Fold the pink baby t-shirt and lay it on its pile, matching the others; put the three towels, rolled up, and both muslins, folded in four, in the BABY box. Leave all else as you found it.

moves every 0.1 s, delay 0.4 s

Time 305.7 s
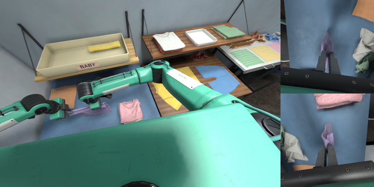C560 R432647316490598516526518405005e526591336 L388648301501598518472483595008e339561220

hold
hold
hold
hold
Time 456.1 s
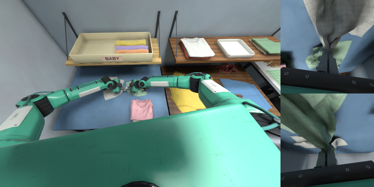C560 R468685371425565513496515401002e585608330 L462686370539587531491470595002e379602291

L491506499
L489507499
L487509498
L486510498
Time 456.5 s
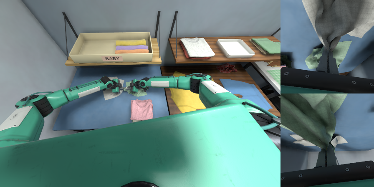C560 R468685371424563513495515401002e586609329 L461686370539587531491470595002e379602291

R502496499 L489508498
hold
hold
hold
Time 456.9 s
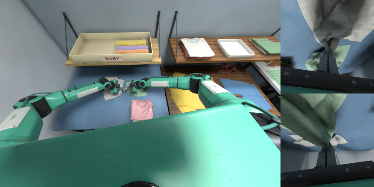C560 R467685371424563513495515401002e585609329 L457689370541586531491470595002e378602290

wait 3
R505498499500500497500 L498497499500499501500
R506501499500501494500 L502489499500500499500
R505502499500501492500 L504487500500500497500
R504504498500501490500 L506488499500501496500
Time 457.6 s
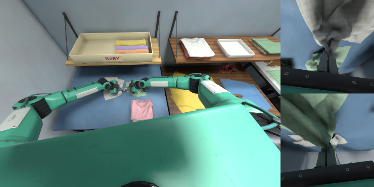C560 R467686371424564513496515401002e585609329 L456689370541586531491470595002e377603289

R504505498500501488500 L507490499500501495500
R503506498501501487500 L506493499501501494500
R503507498501501486500e482492509 L505496498501501493500
R503507498500501485500 L505497498500501493500
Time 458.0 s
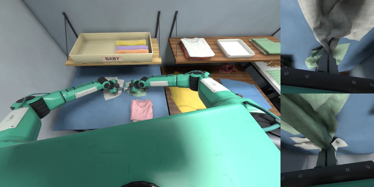C560 R468686372429569514496515401002e583605332 L457686370543585531490470595002e376602289

R504507498500501483500 L504496498500501492500
R504508497500501483500 L504497498501501492500
R504507498501502484500 L503497498501501492500
R504506498501502484500 L503496498501501493500
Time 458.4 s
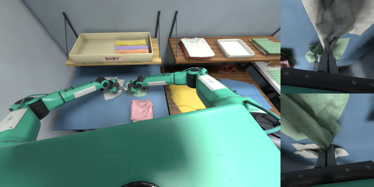C560 R469689371443581515497517401002e578602335 L459683370551580531489471595002e375602287

R504505498500501486500 L503496498501501493500e501506495
R504505498500501488500 L502496498501501494500
R503504498500501490500 L502495498501501495500
R503504498500501493500 L501494499501501495500
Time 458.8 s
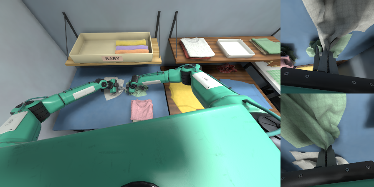C560 R471693371465592516499517401002e569599338 L461683369560574530487472595002e375606284

R503503498500500495500 L500492499500500496500
L500491499500500496500
R503503499500500498500 L499490500
R504504498500500498500 L498488500501500497500
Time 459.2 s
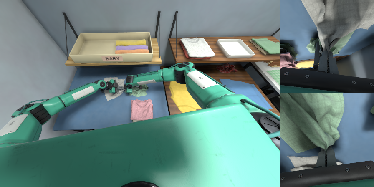C560 R472695370482597517501517402002e561597339 L462682369567568530486472595002e375608282

R504504498500500498500 L496485500501500497500
L495484500501500496500
R504507498499500498500 L494482500
R505508498 L494481501
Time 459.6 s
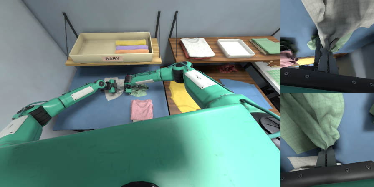C560 R472694370486598517501518402002e559597339 L462681369570566529486473595002e375609281

L494484502
L496487502
hold
hold
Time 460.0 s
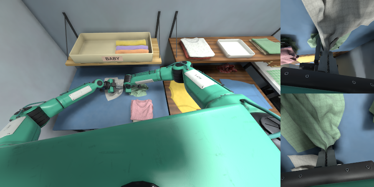C560 R471693371487598518502518402002e558596340 L460678368571564529486473595002e373609279

hold
hold
R508511498500500499500 L500497502501499499500
R507511498500500500500 L503506502501499500500
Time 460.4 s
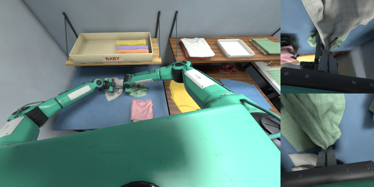C560 R471693371487598517502518402002e558596340 L460676368571564528486473595002e373608279

R505510497499500503500 L504509501501499501500
R503506498499500505500 L503508500500499502500e505500506
R501502499500499508500 L501507500500499504500
R500499500500499510500 L498505500500499505500
R498496500500499512500 L497505499499499506500
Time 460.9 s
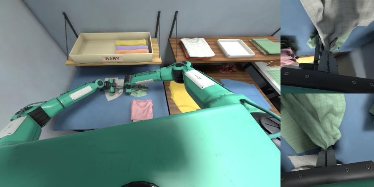C560 R472694370486597517501518402002e559597339 L461679369570565529486473595002e374609280

R498494500499499514500e519504497 L496504500499499507500
R497494500499499516500e521504496 L496503500499499507500
R497493501500499517500 L495502501500499507500
R497492501500498517500 L495501501500499507500
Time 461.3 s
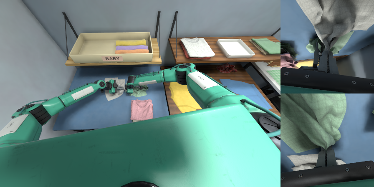C560 R472695371474595517500517402002e564599338 L461683369566569530486472595002e375608282

R497492499500498517500 L496500499500499506500
R497491499500499516500 L497499499500499506500
R498491499500499516500 L497499499499499506500
R498491498500499516500 L498498500499499505500
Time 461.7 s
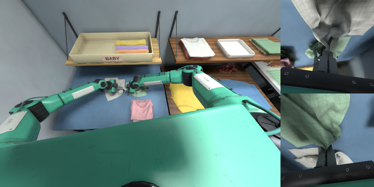C560 R470692371453587515498517401002e573601337 L458684370558576530488471595002e375604285

R498491498500499516500 L498498499500499505500
R497490498500499516500 L497498499500499505500
R498489499500499515500 L497497499500499504500
R500492499500499510500
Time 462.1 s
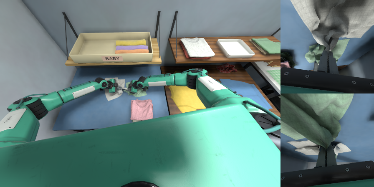C560 R468689371433573514497516401002e580604333 L457684370551580531489471595002e375602287

R502496499
hold
hold
hold
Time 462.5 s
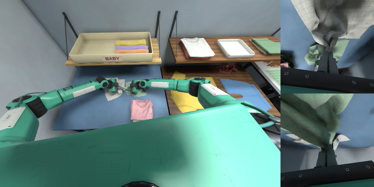C560 R467686371419558512495514401002e585613326 L457683370546583531490470595002e374600289

R502496498500500500530
R503493498
R503492499 L499500498500500501500
R501494499e501496503
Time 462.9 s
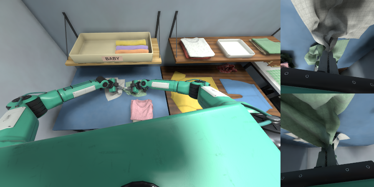C560 R467686372418556512495515401002e586616323 L457683370546583531490470595002e375600289

R500496499 L501499499
hold
hold
hold
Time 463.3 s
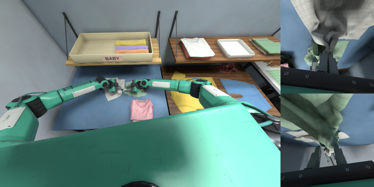C560 R468684372418556513495515401032e588614324 L456684370545583531490470595002e374600289

hold
R497500498500500500514
R495502498
R494503498
R494503498
R493502498
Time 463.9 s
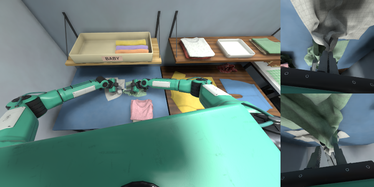C560 R468683372418556512495514401032e588613325 L456683370545583531490470595002e374599289

R494502498
R497501499
hold
hold
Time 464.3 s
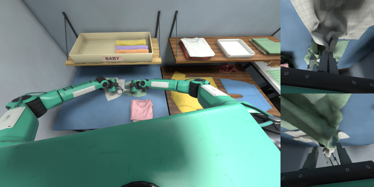C560 R465685371418556512495514401046e585615325 L456683370545583531490470595002e374599289

hold
hold
R500499499501500500460
R500499499501500500460
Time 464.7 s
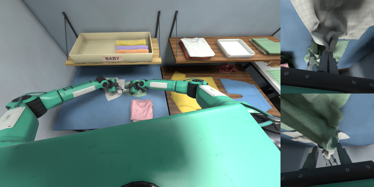C560 R464686371418556512495514401046e583615325 L456683370545583531490470595002e374599289

R500498498500500500460
hold
hold
hold
hold
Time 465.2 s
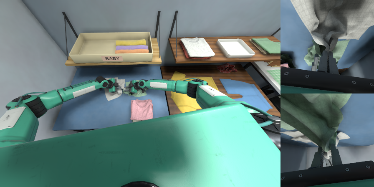C560 R464686371418556513495515401008e583615325 L456683370545583531490470595002e374599289

hold
R503498499500500500507
R504497499
hold
R501498499
hold
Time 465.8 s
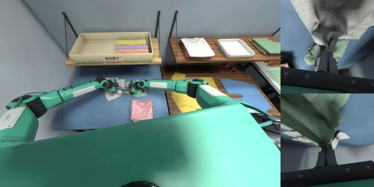C560 R464685371418556513495515401003e583615325 L456683370545583531490470595002e374599289

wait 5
R501499498
hold
hold
hold
L497500499
L494500498e499497501
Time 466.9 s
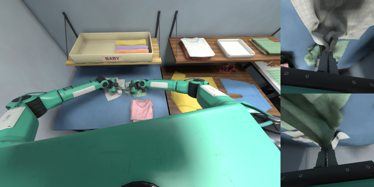C560 R465685371418556513495515401004e585615325 L456683370546583531490470595002e374599289

L492500498
L491500500
L490501500
L489500500
L488500500
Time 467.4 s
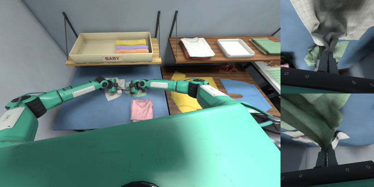C560 R464685371418556513495515401004e584615325 L455684370546583531490470595002e374599289

L487500500
L486501500
L486501501
L488500501
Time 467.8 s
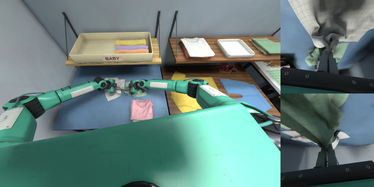C560 R463685371418556512495515401004e584615325 L453684369547583531490470595002e373599288

R507499500
hold
hold
hold
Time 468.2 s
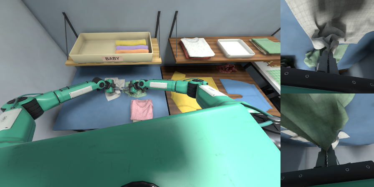C560 R463685371418556512495515401003e583615325 L450685369547583531490470595002e372599286

hold
L491499500
L488499500
L487500500
L487500500
L486499500
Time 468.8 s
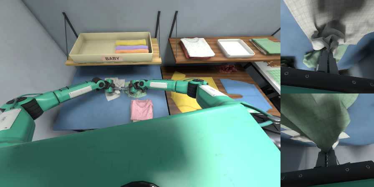C560 R463685371418556512495515401003e584615325 L449685369547583531490470595002e372599286

L485499500
L485499500
L486499500
L486499500
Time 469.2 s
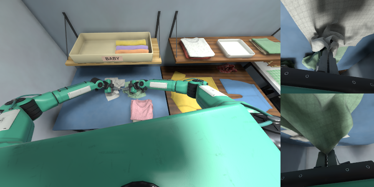C560 R463685371418555512495515401003e583616324 L447686369547583531491470595002e371599285

L486500500
hold
hold
hold
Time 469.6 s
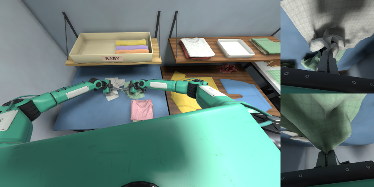C560 R463685371418556512495515401003e584616324 L444686369547583531491470595002e370599284

hold
hold
L494498500
R506500500500501500538 L495498500
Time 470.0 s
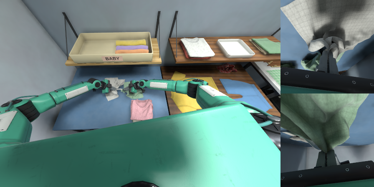C560 R463685371418556512495515401002e584615324 L442686369546583531490470595002e369599283

R506499500 L499498501
L506498500
R501497499 L508499499
R501497499 L506499499
R502493500 L503499498
R505489500 L501499496
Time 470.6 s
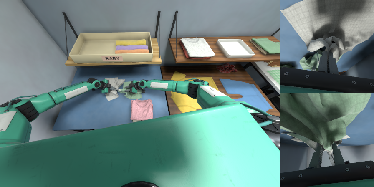C560 R465685371418556513494514401036e585615324 L441686370546583531490470595002e369598283

R509485501 L500500494
R511483501e511486506 L500500492
R512485502e510487505 L499500491
R511489502e509493502 L498501492
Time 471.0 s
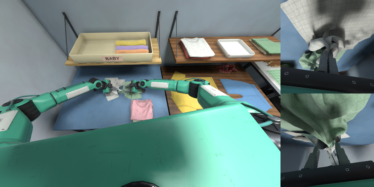C560 R465684371418556513494514401040e586614325 L443686369545583531490470595002e369599284

R510494501500500499500e507497500 L498501493
R509497501501500498500 L499500494
R509499502501500497500 L499500495500500501500
R508500502501501495500 L499500495
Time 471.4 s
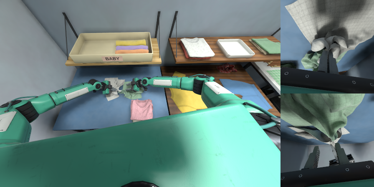C560 R470678372418556513494515401040e591609327 L443687367545583531490470595002e368599282

R507499502502502494500 L498500495499500501500
R508499503503502493500 L497500495499500502500e500496503
R509500503503502491500 L498500495
R508500502503502490500 L498500495500500502500
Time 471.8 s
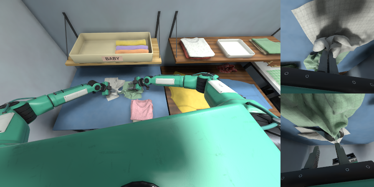C560 R474677373420558514495516401040e594606328 L442687364545584531490470595002e367599281

R507500501504503489500 L498500495499499503500
R507500502505503488500 L497500495499499503500
R508501504505503487500 L497500495499500503500
R507502504505504486500 L497500496499500503500
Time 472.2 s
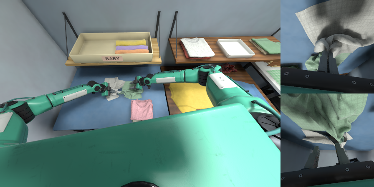C560 R477677375427566518494520402040e593595334 L441688363543585530491471595002e366597281

R506502504505504485500 L497500497499500504500
R507502504506504484500 L497500497499500504500
R507502505507504484500 L497500497499500503500
R506502504506504485500e479497508 L497500496499499503500
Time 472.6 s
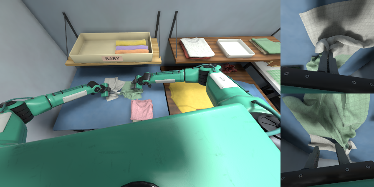C560 R480678377440576525494527404040e592596334 L439688361540587529491472596002e365597281

R504500502504503491500
R501499500 L500499499500500501500
L500499499
hold
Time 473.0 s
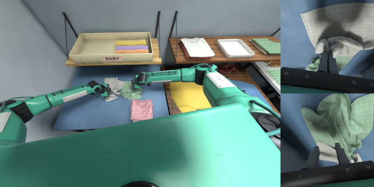C560 R483679379461585536495537407040e587597335 L438689360535589528493473596002e365596281

hold
R499501500499500499500
R490511508495500494500
R480521515491501489500
